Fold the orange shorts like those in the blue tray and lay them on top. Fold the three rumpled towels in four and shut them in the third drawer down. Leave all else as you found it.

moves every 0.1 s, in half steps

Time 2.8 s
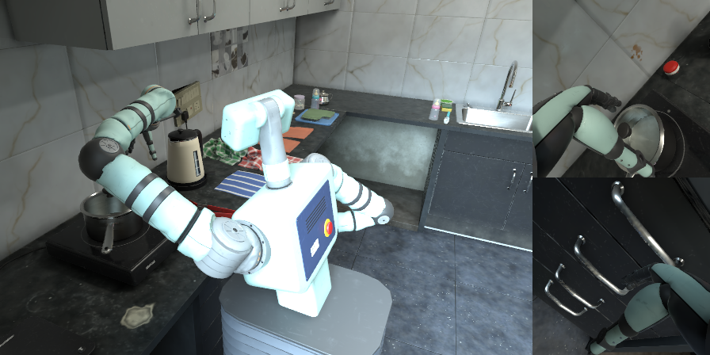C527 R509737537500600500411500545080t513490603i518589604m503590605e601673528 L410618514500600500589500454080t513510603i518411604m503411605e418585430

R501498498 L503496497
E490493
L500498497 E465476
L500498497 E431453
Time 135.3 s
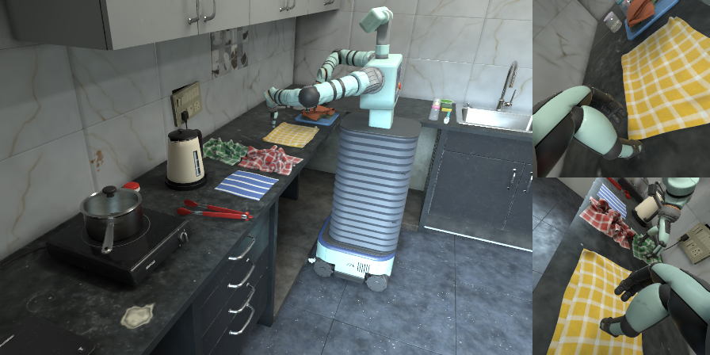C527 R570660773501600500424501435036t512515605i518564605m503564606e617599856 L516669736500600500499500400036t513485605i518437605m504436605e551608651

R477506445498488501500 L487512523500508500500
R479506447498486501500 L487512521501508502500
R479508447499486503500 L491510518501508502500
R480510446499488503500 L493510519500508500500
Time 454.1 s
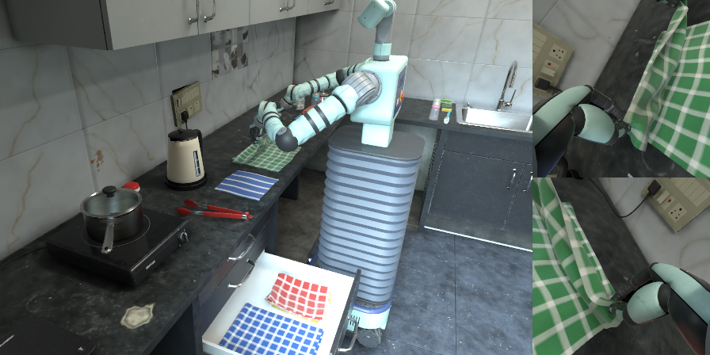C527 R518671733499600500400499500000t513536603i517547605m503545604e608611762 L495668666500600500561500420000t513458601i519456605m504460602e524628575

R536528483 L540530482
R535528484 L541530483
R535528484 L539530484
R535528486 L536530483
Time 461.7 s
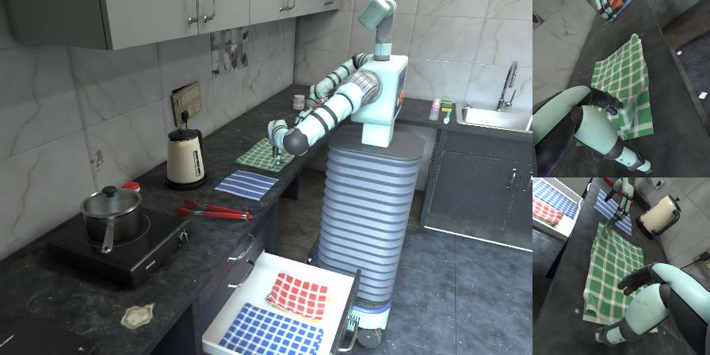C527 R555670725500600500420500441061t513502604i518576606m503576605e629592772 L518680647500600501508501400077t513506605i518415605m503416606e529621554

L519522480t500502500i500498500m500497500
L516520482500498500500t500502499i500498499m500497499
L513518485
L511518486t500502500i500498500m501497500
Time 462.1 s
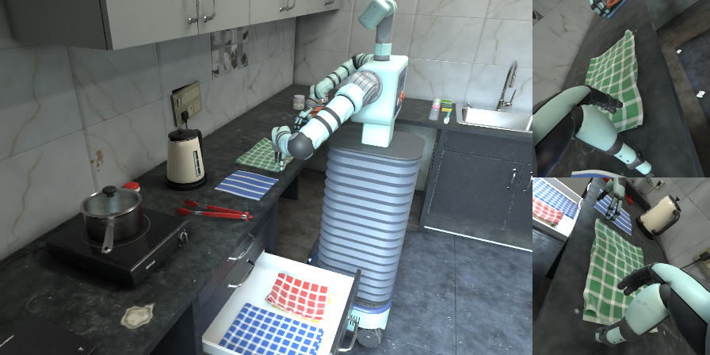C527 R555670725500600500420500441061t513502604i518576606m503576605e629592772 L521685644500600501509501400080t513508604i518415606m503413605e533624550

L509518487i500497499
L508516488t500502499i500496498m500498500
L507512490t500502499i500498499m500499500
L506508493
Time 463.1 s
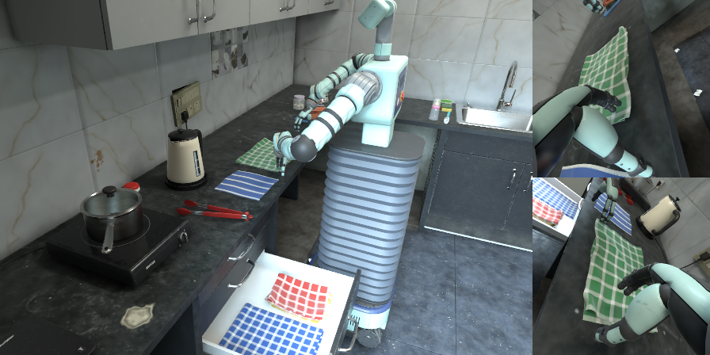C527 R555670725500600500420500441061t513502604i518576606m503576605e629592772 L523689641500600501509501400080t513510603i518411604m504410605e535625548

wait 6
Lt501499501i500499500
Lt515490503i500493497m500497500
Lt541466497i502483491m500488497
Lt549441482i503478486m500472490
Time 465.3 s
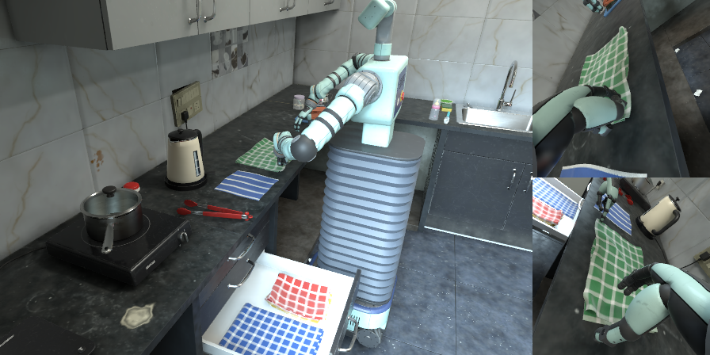C527 R555670725500600500420500441061t513502604i518576606m503576605e629592772 L523689641500600501509501400000t528431578i524405600m505466555e535625548

R501498497500498500500 L501494502i500503501
R497500488500494500500 L499484507500504500500
R491502480500490500500i500501500 L496470515498508501500
R488504475500488500500 L492462521498510501500t499501500
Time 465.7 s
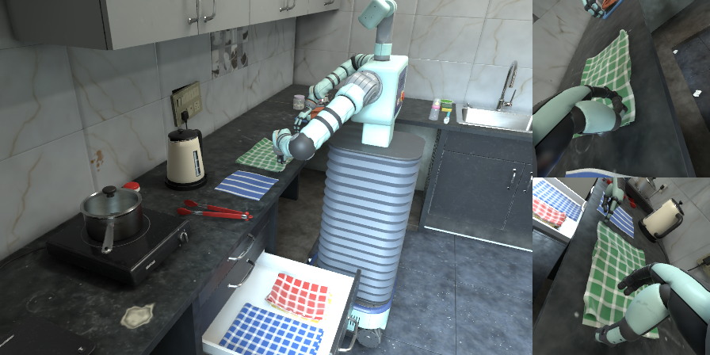C527 R554670722500600500422500437061t513502604i518576606m503576605e626593772 L522686643500600500506500400000t528434580i524408602m505466553e533623550

R486506474500488500500t500499500m500501500 L492460526500510500500
R485508467500488500500e464510493 L492464530500510500500
R484508465500488500500 L491470533500510500500
R481508465500488500500 L486478537500512500500
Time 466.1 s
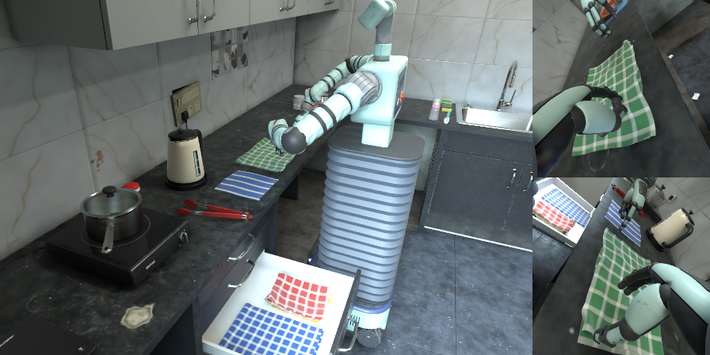C527 R550673716500600500429500430063t513501604i518577606m503577605e619596770 L520679650500600500499500400000t527435579i524408602m505466553e527620556

R482508460501488502500 L482486546500514500500
R482508460501488502500 L479490556500516500500
R480508461500486500500i500501500m500501500 L474490563501516502500
R480508461500488500500 L471490571501516502500
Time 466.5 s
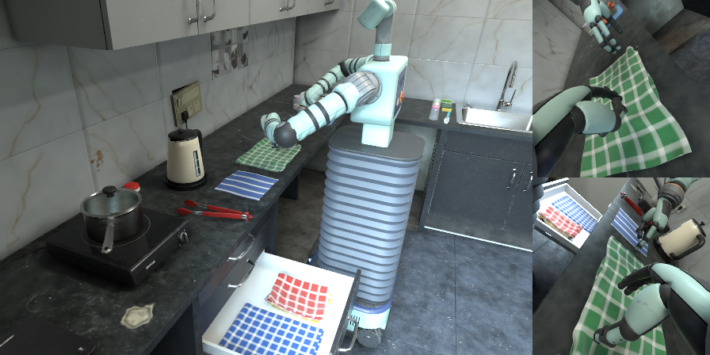C527 R545675707500600500436500423063t513501604i518577606m503577605e610600767 L515677662500600499487499401000t527435579i524408602m505466553e521620569

R480508461500488500500 L470492573500516500500
R482508462500488500500 L469490576502516499500
R483508464501488502500t500499500 L467490577501514502500
R484508465499488503500 L468492574501514502500
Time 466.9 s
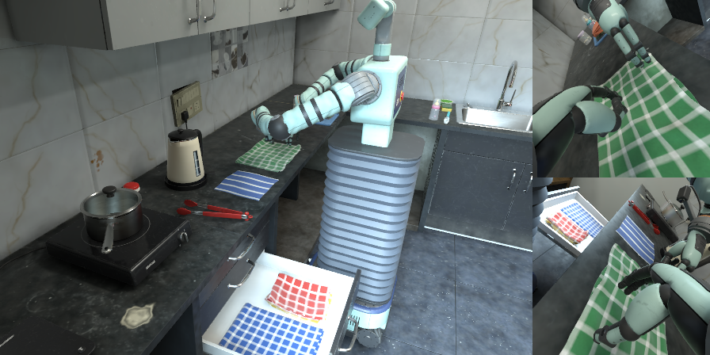C527 R540678699500600500444500417064t513501604i518578606m503578605e602604762 L508676679500600499474499403000t527435579i524408602m505466553e517620588

R485506467498488501500 L471494571501516502500
R487506471500488500500 L473494565501516502500
R489504476500488500500i500501500m500501500 L475494556501514502500
R491502480500488500500 L483494543501514502500
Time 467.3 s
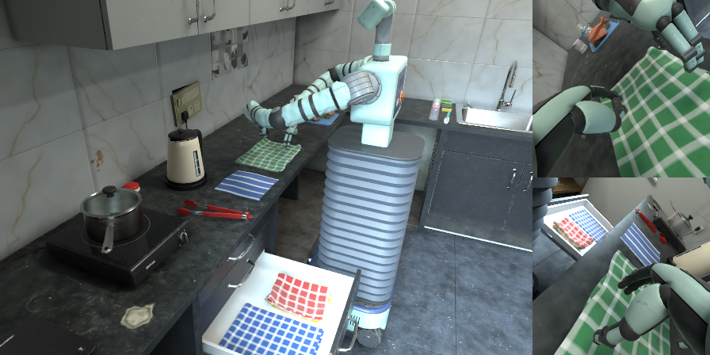C527 R536680693500600500452500412065t513500604i518578606m503578605e596606758 L501675694501600499463500407000t527435579i524408602m505466553e519618608

R494500483501488502500 L488494532501514502500
R499498489 L493496514
R502498495500498500500 L499496503501502502500
hold
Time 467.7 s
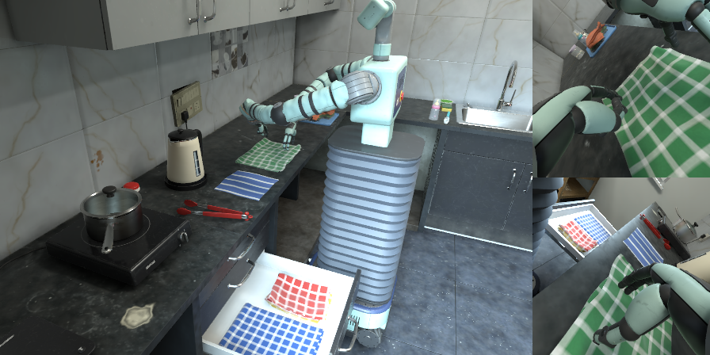C527 R536680691500600500457500410065t513500604i518578606m503579605e594607756 L499675699500600500456500410000t527435579i524408602m505466553e521617616

hold
hold
L503498497
R500498500
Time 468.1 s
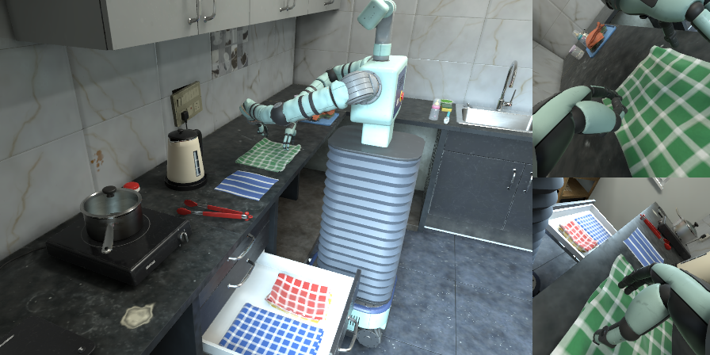C527 R536680691500600500457500410065t513500604i518578606m503579605e594607756 L499675699500600500456500410000t527435579i524408602m505466553e521617616

hold
R502496499
R502496499
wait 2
Lt500502502m500500501
Lt499514514i498500501m500501512
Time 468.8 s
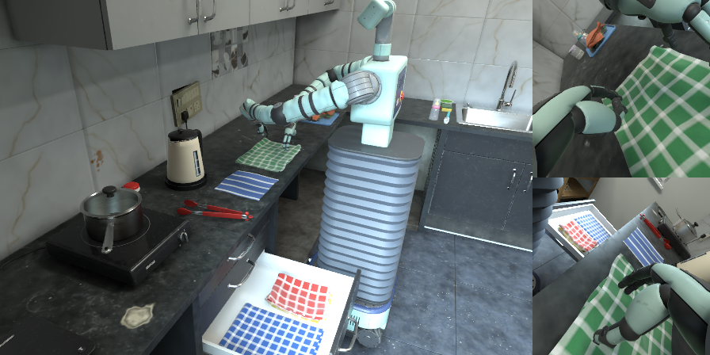C527 R535680691500600500457500410065t513500604i518578606m503579605e594607756 L499675699500600500456500410000t527436581i524408602m505466554e521617616

Lt495536525i495502502m500489537
Lt491558524i494505503m499460549
Lt489556513i495503502m499451538
Lt489545500i498501501m499459516
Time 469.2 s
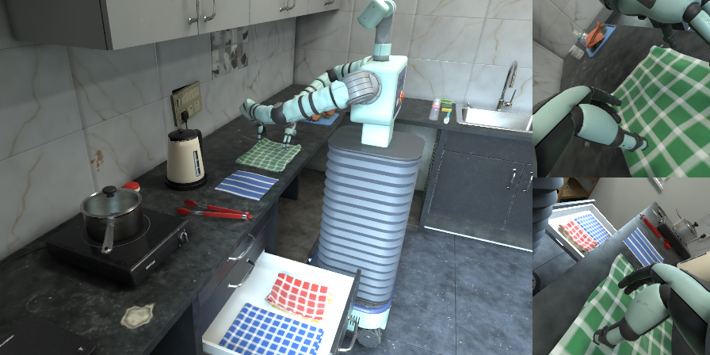C527 R535680691500600500457500410065t513500604i518578606m503579605e594607756 L499675699500600500456500410060t518492607i518411604m504429605e521617616

Lm499478501
Lm500487499
hold
hold
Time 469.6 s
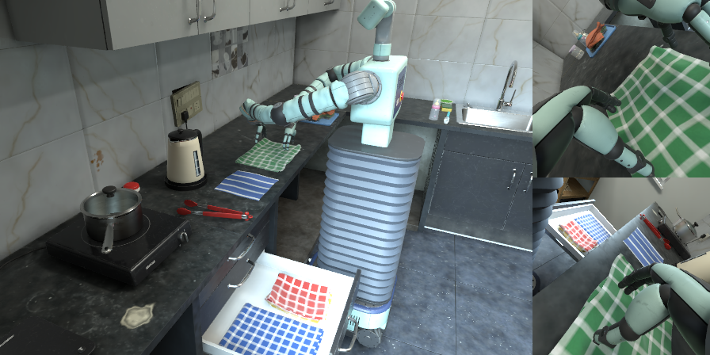C527 R535680691500600500457500410065t513500604i518578606m503579605e594607756 L499675699500600500456500410080t513510603i518411604m504411605e521617616

hold
hold
L502494499
R502496499e497502503 Le493504499
Re494504507 Le488510492
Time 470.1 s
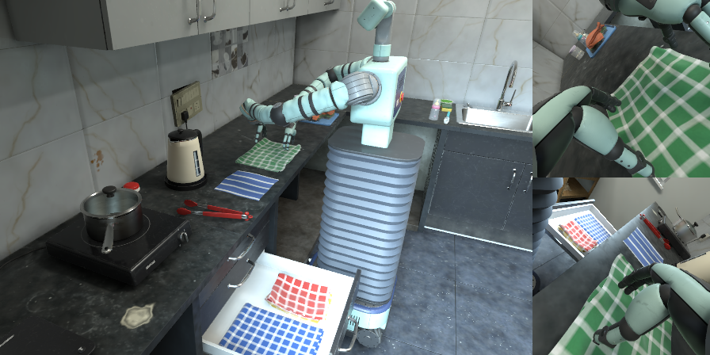C527 R535681691500600500457500410065t513500604i518578606m503579605e594607757 L500675699500600500456499410080t513510603i518411604m504411605e520617616

R501496497e494508507 L501496497e488516492
Re497508508 Le488514492
Re495510509 Le485516491
Re494512511 Le482520490
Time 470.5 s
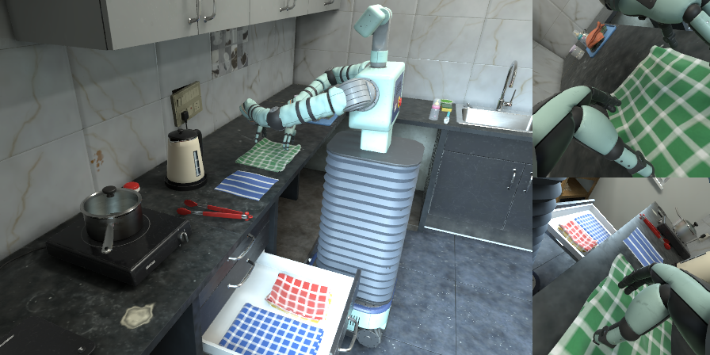C527 R535680691500600500457500410065t513500604i518578606m503579605e593609759 L499675699500600500457500410080t513510603i518411604m504411605e517621613

Re494514511 Le482522490
R502494499e495516513 Le481522491
Re492516512 L502494499e479524492
Re492516512 Le479524492
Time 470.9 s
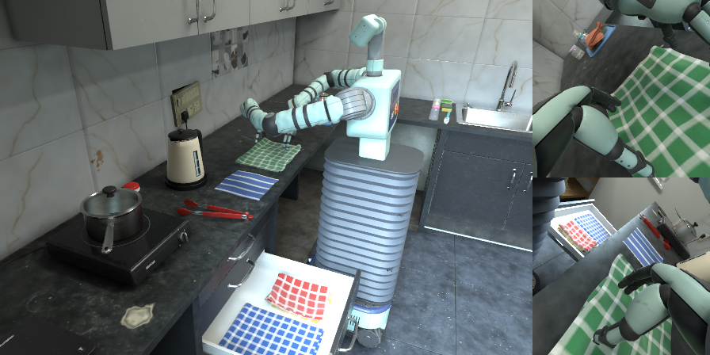C527 R535680691500600500457500410065t513500604i518578606m503579605e592612762 L499675699500600500457500410080t513510603i518411604m504411605e512626611

Re492516512 Le479524492
Re492518512 Le478524495
Re492520512 Le478524495
Re492518510 Le479524497
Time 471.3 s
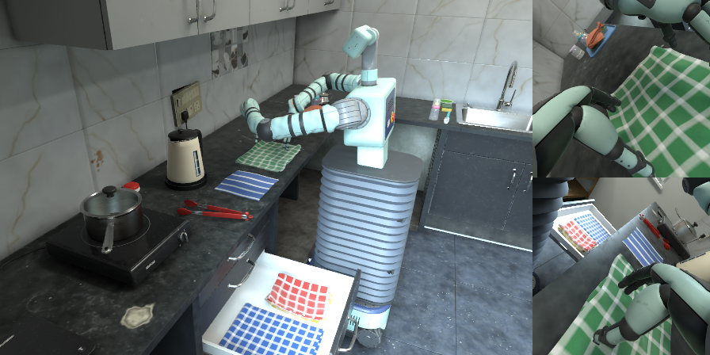C527 R535680691500600500457500410065t513500604i518578606m503579605e590616765 L500674699500600500457500410080t513510603i518411604m504411605e507631609

Re492518510 Le479524498
Re492520510 Le479524498
Re490520511 Le479524498
Re489520509 Le479524498
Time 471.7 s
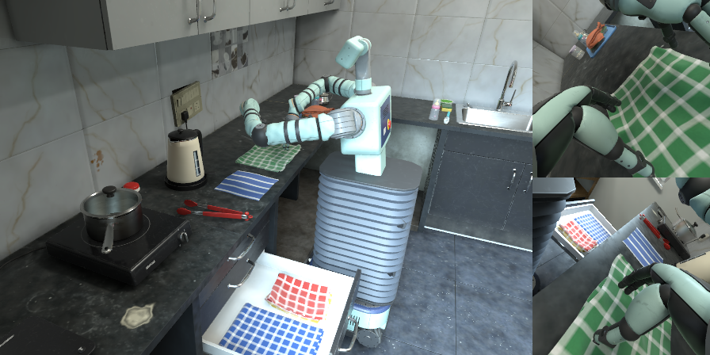C527 R535680691500600500457500410065t513500604i518578606m503579605e589620768 L500674699500600500456500410080t513510603i518411604m504411605e502636608

Re491518509 L501498497e480522500
R501498497e492516506 Le485518500
Re492516506 Le488516503
Re494516505 L504498498e488516503
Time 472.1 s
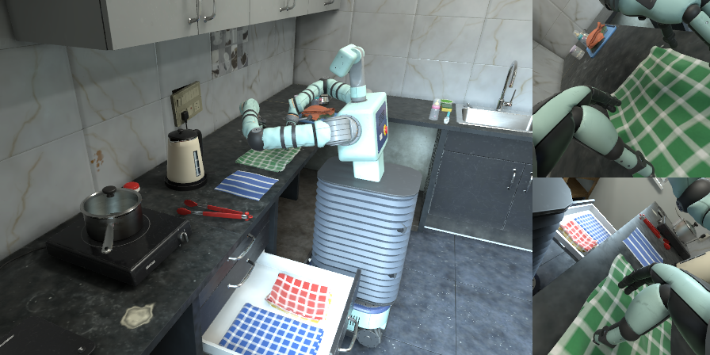C527 R535680691500600500457500410065t513500604i518578606m503579605e587623770 L499674699500600500457500410080t513510603i518411604m504411605e498640607

R504500498e494514505 Le491514504
Re495510503 L502500499
L502500499
hold
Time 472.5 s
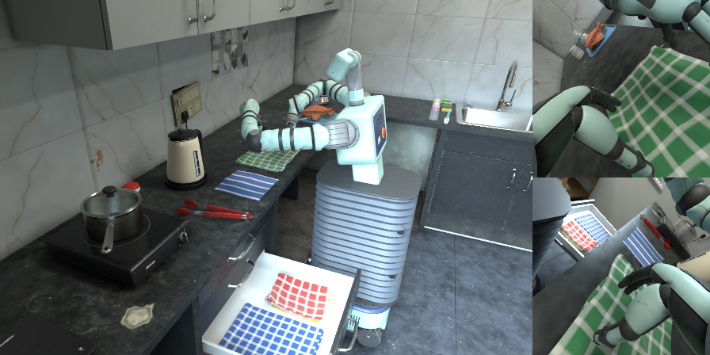C527 R535680691500600500457500410065t513500604i518578606m503579605e587625771 L499675699500600500456500410080t513510603i518411604m504411605e496642608

hold
hold
hold
hold
R497504495 L492508510t500498501i500503501m500502501
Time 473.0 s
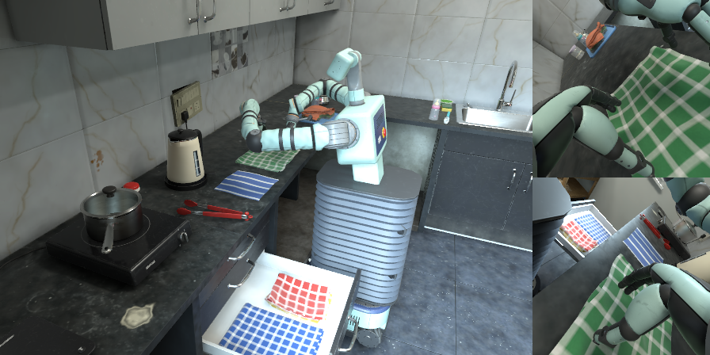C527 R535680691500600500457500410065t513500604i518578606m503579605e587625771 L500675699500600500456500410080t513510603i518411604m504411605e496642608

R498508490 L481516522t500496501m500504500
R498510490500502500500 L476520529i500504501m500504500
R496512491 L475522531t500496501i500504501m500501500
R496512491 L479524527t500486503i499510502m500504501
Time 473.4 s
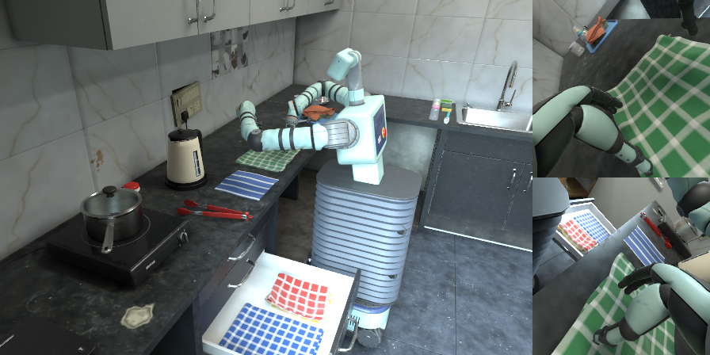C527 R534683690500600500456500410065t513500604i518578606m503579605e584626769 L494679705500600499456500410079t513506604i518415605m504414605e498644615

R498512490 L485524520t500497500i500504500m500505500
R501514493 L492522510t500498500i500501500m500501500
R502514495 L498520505t500496500i500502500m500502500
R500514496 L499520503t500503499i500499499m500502500
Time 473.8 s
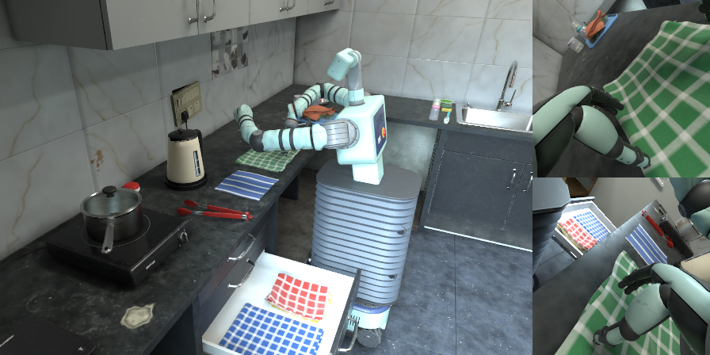C527 R534686688500600500456500410065t513500604i518578606m503579605e583629769 L492685709500600500456500410069t513500605i518420606m504417605e500647619

R501514497 L498518501t500501500i500499500m500501500
R501512497 L500514500t500491501i500505501m500504500
R501508497 L503510501t500499499i500501500m500502500
L502506499t500492500i500506500m500504500
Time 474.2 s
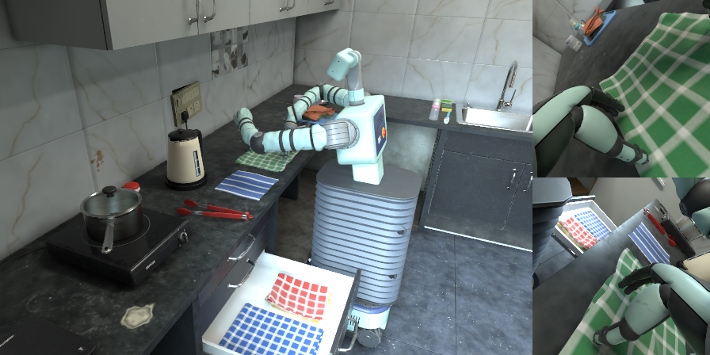C527 R533689688500600500456500410065t513500604i518578606m503579605e582631768 L492689709500600500456500410060t513495606i518423607m504421605e500649620

Lt501483499i500512500m500507500
Lt500504499i500497499m500501500
Li500494499m500498500
Li500492499
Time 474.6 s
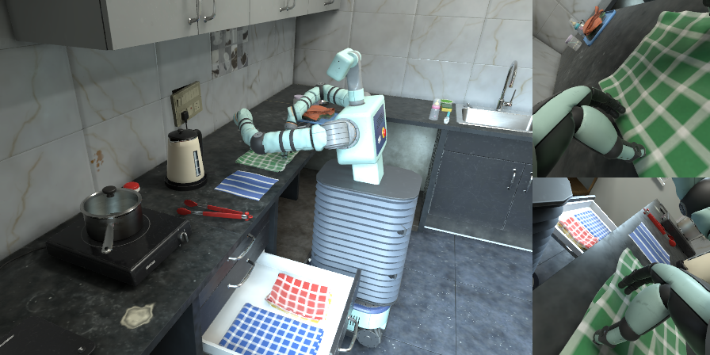C527 R534689688500600500456500410065t513500604i518578606m503579605e582631768 L491689709500600500456500410057t513494605i518424606m504424606e501649620

R502500499
R502506499 L502506499
R501512497 L504516498
R503512497 L503520497
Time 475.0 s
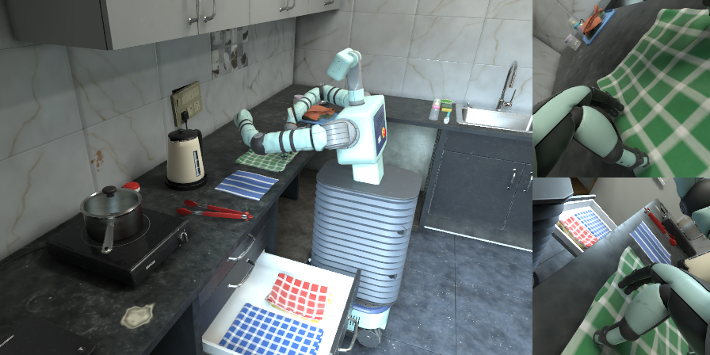C527 R533691688500600500456500410065t513500604i518578606m503579605e582632768 L492691709500600500456500410065t513499604i518422606m504422605e501650620

R504508498 L503518497
L504512498
hold
R501500497
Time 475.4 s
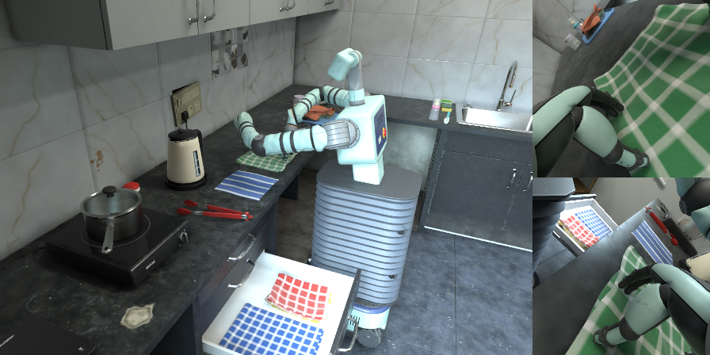C527 R534692688500600500456500410065t513500604i518578606m503579605e582633768 L492693709500600501457501410065t512500604i517422605m503422605e501652620

R499502498 Lm500499501
R500502500
R502502499
R502502499 Lt501500500
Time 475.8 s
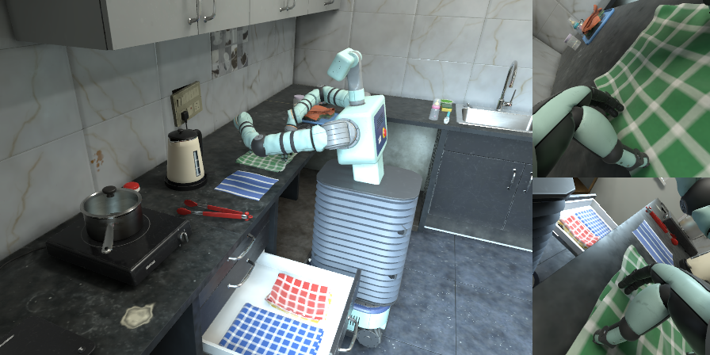C527 R534693688500600500456500410065t513500604i518579606m503579605e582634768 L492693709500600501457501410065t512500604i517422605m503422605e501652620

L501506497i501499500
R502504499
Rt500501500i500499499m500498500 Lt501499501i501501500m500501501
R502504499502500499500t500505500i500499500 Lt500495500i500502500m500502500
Rt500510500i500495500m500496500 Lt500490500i500505500m500503500
Rt501514500i500492501m500495500 Lt501485500i500508501m500505500
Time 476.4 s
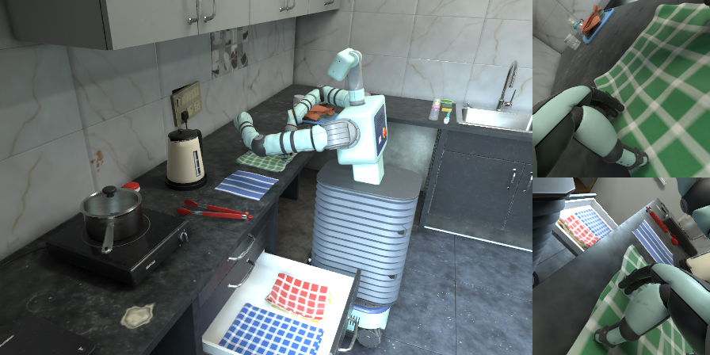C527 R534693688500600500456500410062t512503604i518578605m503578605e582634768 L492693709500600501457500410062t512498604i518423605m503422605e501652620

R500506500m500494500 Lt501482499i500511500m500507500
R500506500i500494500m500495500 Lt501487499m500507500
Rt500505500 L501506497500502500500t501493499i500507499
R501504502t500501500i500497500 Lt500501500i500503500m500501500
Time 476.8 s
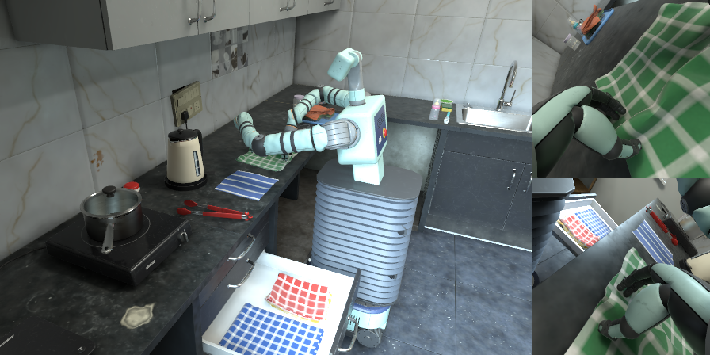C527 R534693688500600500456500410048t513511604i518573605m503572605e582634768 L492693709500600501456501410040t513483604i518430605m503430605e501652620

Rt500497500i500499500m500501500 Lt500508501i500498500m500498501
Rt500494500i500501500 Lt500511501i500496500m500497501
Rt499493500m500502501 Lt499512501i500496500m500497501
Rt499493500i500501500 Lt500511500i500496500m500496500
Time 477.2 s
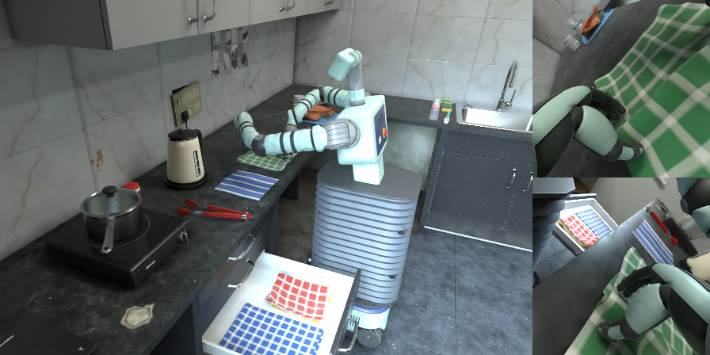C527 R534693688500600500456500410052t513508604i518573605m503573605e582634768 L492693709500600501456500410049t513490605i518428605m503429605e501652620

Rt500494500i500501500m500502501 Lt500509499
Rt500496500i500501500 Lt500507499i500498500
R502506499t500501500i500499500m500501500 Lt500501500i500499500m500499501
Rt500507500i500497500m500498500 Lt500493500i500504500m500502500
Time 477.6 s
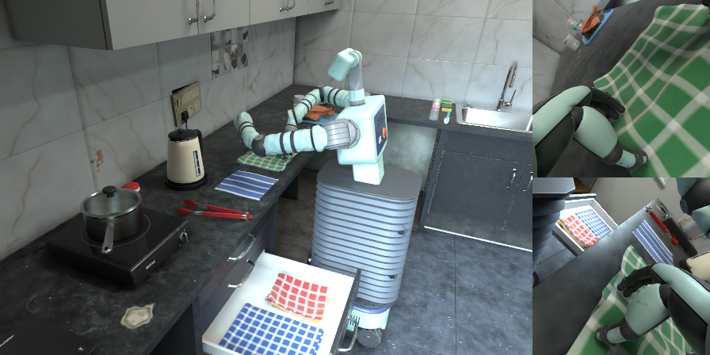C527 R534693688500600500456500410057t512503604i518573605m503573605e582634768 L492693709500600501456501410059t512498604i518426605m503427605e501652620

R502504499t501512500i500494500m500497500 Lt501485500i500508500m500504500
Rt501514500i500492500m500496500 L500506500t501479499i500513500m500507500
Rt501513499i500492500m500495500 Lt501481498i500512499m500507499
Rt501508500i500494500m500496500 Lt501488499m500506500
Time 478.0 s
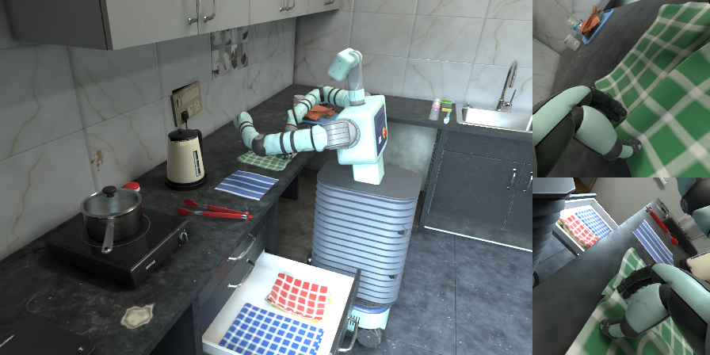C527 R534693688500600500456500410040t513515604i518567605m503569605e582634768 L492693709500600501456501410034t513481604i518435605m503433604e501652620

R500506500m500497500 Li500506499m500505500
Rt500499500i500498500m500499500 Lt500502500i500502500m500502500
Rt499495500i500501500m500501500 Lt499509501i500496501m500497501
R502504499t499493500i500503500m500502500 Lt499513501i500493501m500495501
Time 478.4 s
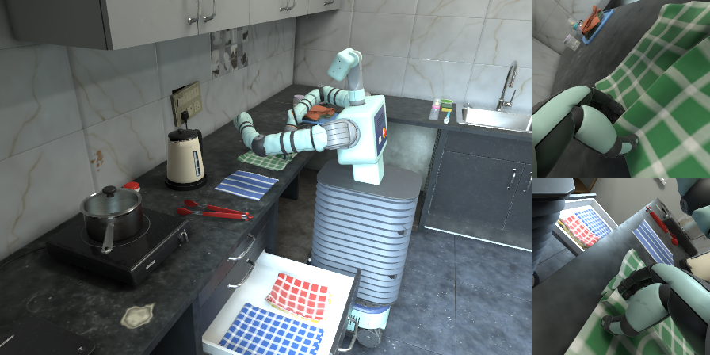C527 R534693688500600500456500410036t513517604i518566605m503566605e582634768 L492693709500600501456501410028t513478603i518439604m503436604e501652620

Rt499492500m500503500 Lt499513501i500492501m500494501
Rt500493500i500503500 Lt500511501i500492501m500495501
Rt500494500i500503500 Lt500509501i500493501m500496501
R500504500m500502501 Li500494500m500496501
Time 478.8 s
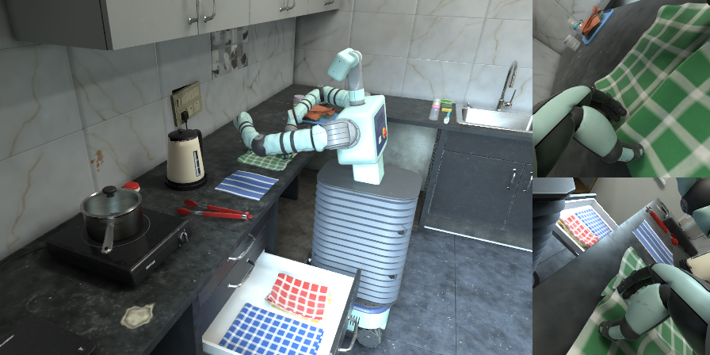C527 R534693688500600500456500410045t512510604i518567605m503569605e582634768 L492693709500600501456501410046t512491604i518432606m503432605e501652620

Rt500500501i500501501m500499501 Lt500503501i500497500m500499501
Rt500502500i500499500m500500501 Lt501495500i500502500m500501500
R500506500t501507500i500496500m500499500 Lt501485498i500509499m500504499
Rt501512499i500493499m500497499 L501506497t502474495i500516498m500508499
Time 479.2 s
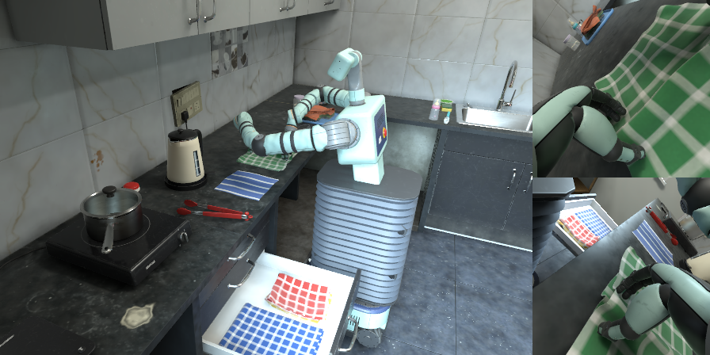C527 R534693688500600500456500410045t513510604i518567605m503568605e582634768 L492693709500600500456500410045t512490605i518432605m503432605e501652620

Rt501517498i500490499m500495499 Lt503467491i500521496m500510498
R502504499t501520496i500487498m500493499 Lt502478494m500509499
R502504499t501515497m500494499 Lt501491497i500508498m500506499
Rt500506499i500494499m500496500 L503504497t499503502i500501500m500501501
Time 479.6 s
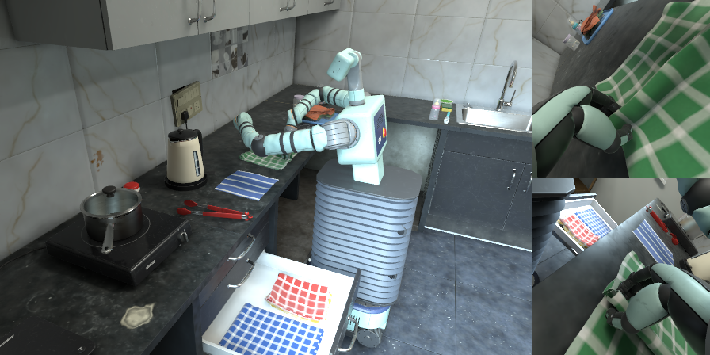C527 R534694688500600500456500410016t514529601i518556604m503561604e582634768 L491694709500600501456500410005t515463599i518448603m503443603e501652620

Rt500499502i500498501m500498501 Lt498514505i500494502m500496502
R502504499t499496502i500500501 Lt498520505i500489502m500493502
Rt500495502 L502504499t499520504i500488502m500493502
R503506501m500499501 Lt499517502i500488502m500493502
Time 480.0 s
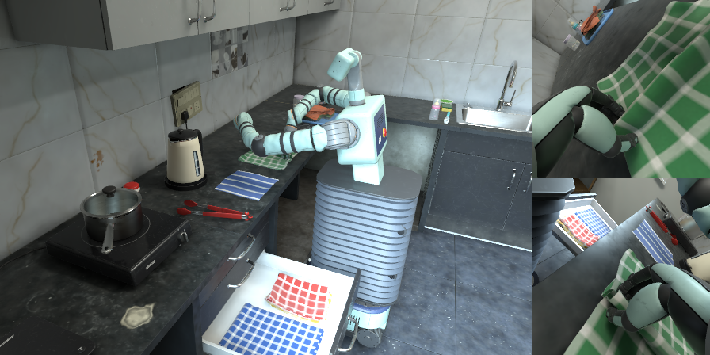C527 R534693688500600500456500410015t513528603i518554604m503558604e582634768 L492693709500600501456501410025t513478604i518441604m503439604e501652620

Rt500496501i500501501 Lt500514501i500491501m500495501
Lt500511501i500493501m500496501
Rt500496501 Lt500505501i501496501m500499501
R503506501t500495501i500503501m500501500 Lt500494500i500501500m500501500
